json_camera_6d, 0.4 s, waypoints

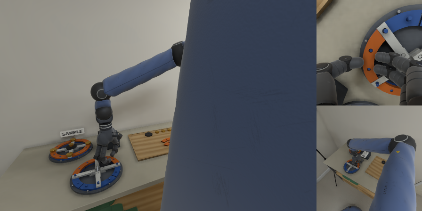R -257 280 750, 1 96 29, -34 28 -90, 21, tips 0 -23 159, 15 21 160, -15 21 160. Base. Camera 491, -1 -97 -26
{"arm": {"position": [-0.257, 0.280, 0.750], "rotation": [0.939, 0.096, -0.331, -0.345, 0.278, -0.897], "gripper": 0.021, "thumb": [0.000, -0.023, 0.159], "index": [0.015, 0.021, 0.160], "middle": [-0.015, 0.021, 0.160]}, "base": [0.000, 0.000, 0.000]}

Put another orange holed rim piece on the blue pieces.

{"arm": {"position": [-0.257, 0.282, 0.751], "rotation": [0.939, 0.097, -0.330, -0.344, 0.278, -0.897], "gripper": 0.024, "thumb": [0.000, -0.025, 0.159], "index": [0.015, 0.023, 0.160], "middle": [-0.015, 0.023, 0.160]}, "base": [0.000, 0.000, 0.000]}
